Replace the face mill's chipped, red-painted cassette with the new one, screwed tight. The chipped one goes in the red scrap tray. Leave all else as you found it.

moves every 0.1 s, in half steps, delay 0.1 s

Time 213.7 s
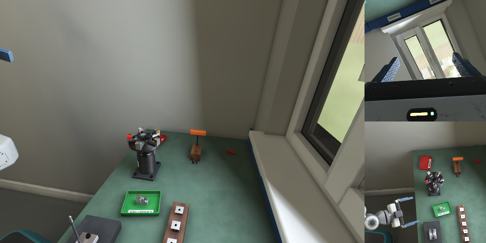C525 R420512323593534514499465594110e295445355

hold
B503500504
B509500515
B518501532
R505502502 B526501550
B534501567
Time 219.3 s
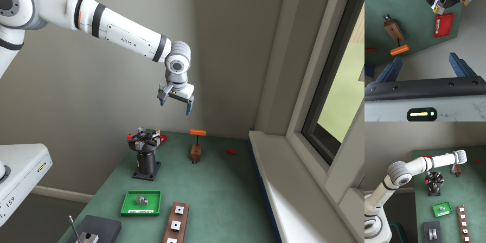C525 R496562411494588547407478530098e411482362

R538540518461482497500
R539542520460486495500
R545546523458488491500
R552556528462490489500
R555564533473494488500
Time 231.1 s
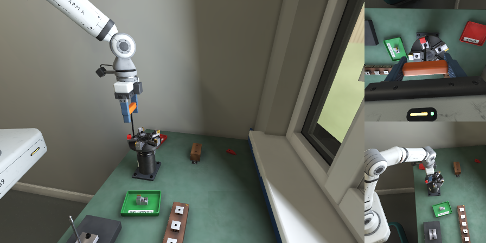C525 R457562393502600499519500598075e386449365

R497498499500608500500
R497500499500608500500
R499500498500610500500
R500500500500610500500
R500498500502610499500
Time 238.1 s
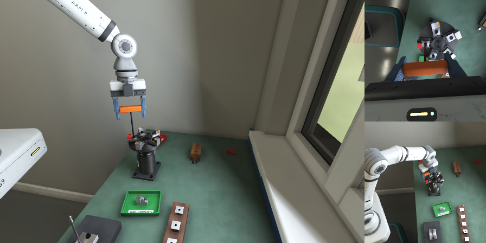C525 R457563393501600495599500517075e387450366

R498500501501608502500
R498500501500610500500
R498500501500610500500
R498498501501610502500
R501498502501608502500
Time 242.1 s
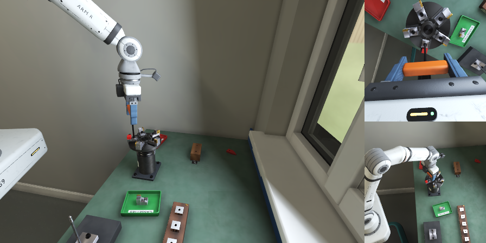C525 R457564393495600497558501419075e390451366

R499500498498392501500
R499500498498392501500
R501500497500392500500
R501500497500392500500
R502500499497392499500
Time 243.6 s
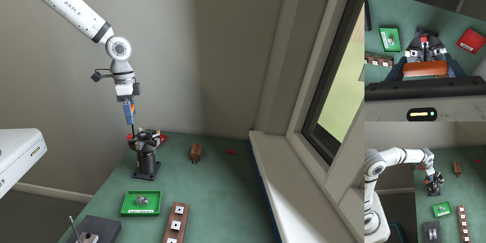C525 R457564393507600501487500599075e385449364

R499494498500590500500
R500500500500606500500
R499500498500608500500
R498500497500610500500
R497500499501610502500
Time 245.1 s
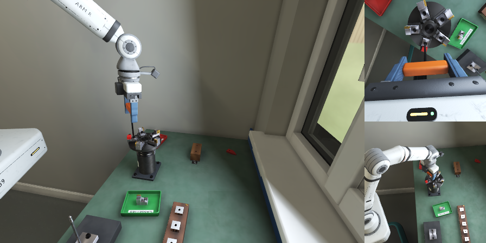C525 R456563393493600499530501404075e389451366

R501498502501610502500
R501498502500610500500
R498498501500610500500
R498500501501610502500
R501500502501608502500
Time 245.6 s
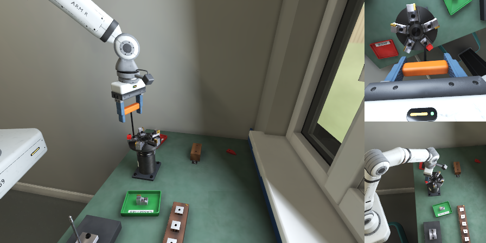C525 R456562393495600505442501418075e389450364

R503500501500608500500
R503500501500610500500
R500500500500610500500
R502498499500610500500
R502498499500602500500
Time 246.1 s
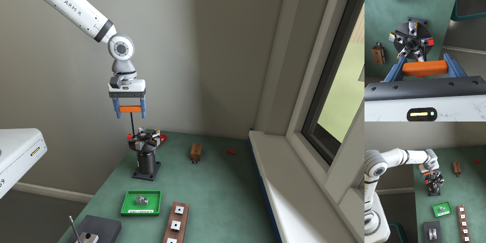C525 R457563393502600508400501505075e386449363

R500500500500564500500
R500500500500524500500
hold
hold
R499502503
R500504504
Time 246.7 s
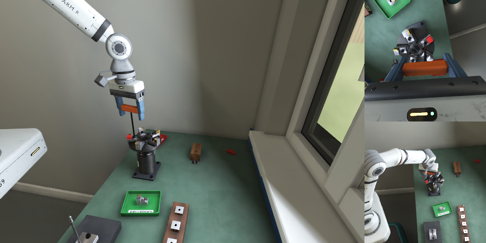C525 R457562393505600507410501543075e385448363

R502508503
R501508502500498500500
R499508498503490501500
R499510498504476500500
R499510498504442500500
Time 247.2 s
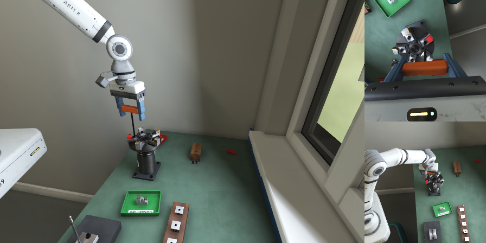C525 R457563394504600507408501540075e386449363

R497508499502410499500
R497508502500394500500
R497508502500390500500
R496508500500390500500
R496508500502390499500
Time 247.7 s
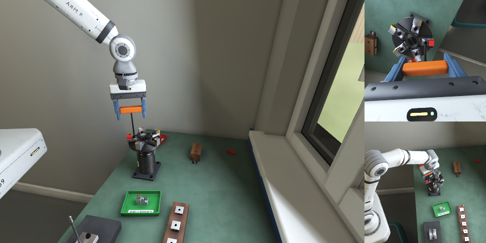C525 R457563393497600509410501456075e388450363

R496508500501390502500
R497508499501390502500
R497508499501390502500
R496508497500390500500
R496508497500390500500
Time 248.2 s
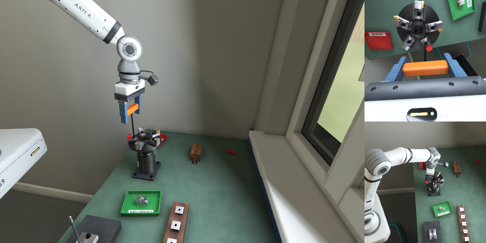C525 R457563393491600502489501401075e390451365

R496508497499390503500
R499506498499390503500
R499506498500390500500
R498506497500390500500
R501506497500390500500
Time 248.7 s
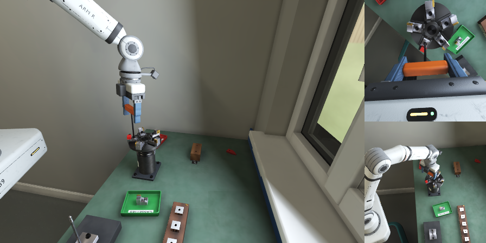C525 R457564393495600493578500437075e390451367

R501506497498390501500
R501506497498390501500
R502506499498390501500
R502506499499390498500
R502506499499390498500
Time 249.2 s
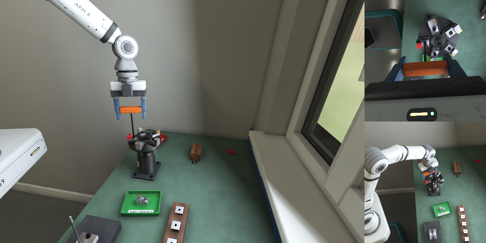C525 R457563393502600491597500522075e388450367

R503506498499390498500
R504506500499390498500
R503506501499390498500
R504506503499392498500
R504504503499400498500
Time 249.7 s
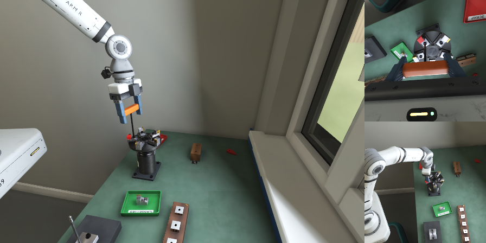C525 R457563393509600497533500594075e384449365

R503498501499442498500
R502492499499496498500
R502492499499550498500
R499496498500588500500
R499500498501606502500
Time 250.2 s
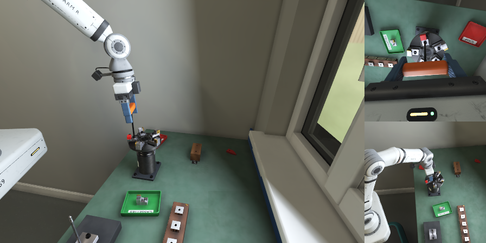C525 R458562393510599498514500599075e384448365

R499500498501610502500
R498500497500610500500
R496500497498608501500
R497498499500608500500
R498500501500610500500
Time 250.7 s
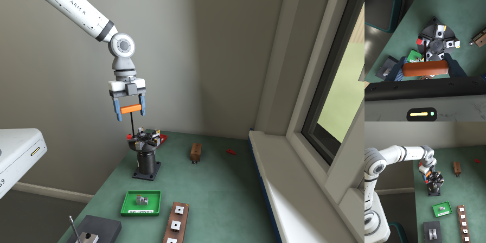C525 R457562392505600491587500550075e386449366

R497500499501610502500
R496500500501610502500
R497500502501610502500
R498498501500610500500
R498498501498608501500
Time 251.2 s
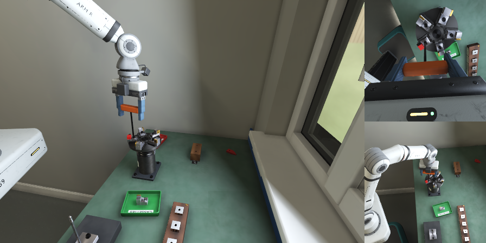C525 R457562392495600492588501453075e389451367

R498500501501608502500
R499500503501610502500
R499500503501610502500
R499500503500610500500
R499500503500608500500
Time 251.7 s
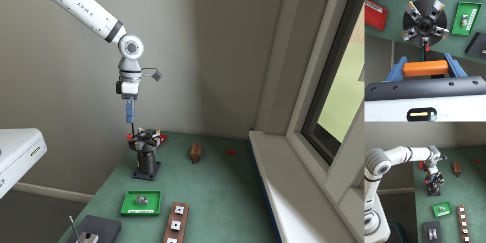C525 R456562393490600502497501400075e390451365

R501498502500608500500
R501498502501610502500
R503498501501610502500
R503500501500610500500
R503500501500608500500
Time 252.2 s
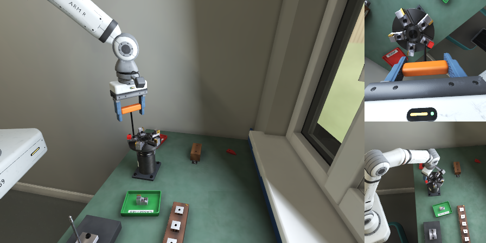C525 R457562393495599509419501441075e388450363

R501500502500608500500
R502498499501610502500
R502498499501602502500
R502500499500564500500
R500500500500524500500
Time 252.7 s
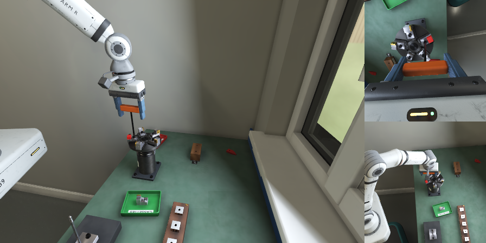C525 R457562393504599510407501535075e385448362

hold
hold
R501502502
R502504503
R501506502
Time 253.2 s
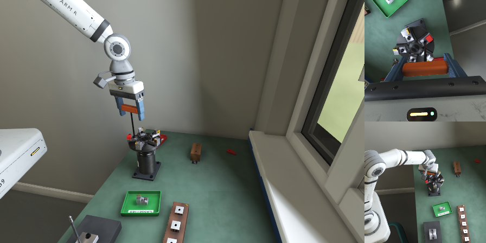C525 R457563394506599509411501545075e384448362

R500508500
R499508498500492500500
R499510498502476499500
R497510499502442499500
R498510501500410500500
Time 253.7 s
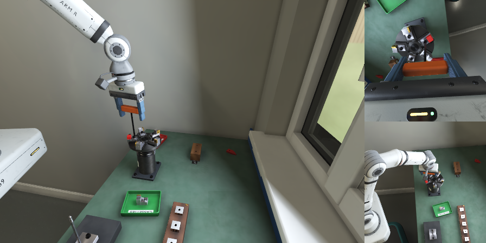C525 R457563394505599511406501533075e385448362

R497508502500394500500
R497508502500390500500
R496508500502390499500
R496508500501390502500
R496508500501390502500
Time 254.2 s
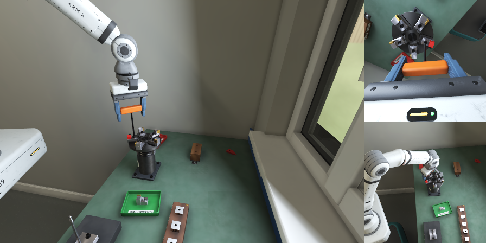C525 R457563393494599509425501434075e389450363

R496508500501390502500
R495508498503390501500
R496508497501390502500
R496508497500390500500
R496508497500390500500
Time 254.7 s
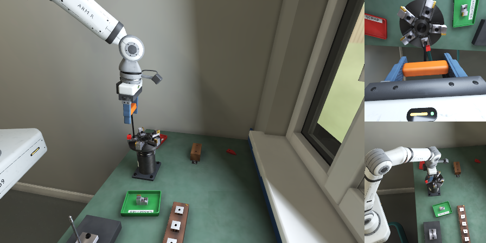C525 R456563393490599499516501401075e391452366

R498508497501390502500
R499506498501390502500
R499506498498390501500
R501506497500390500500
R501506497500390500500
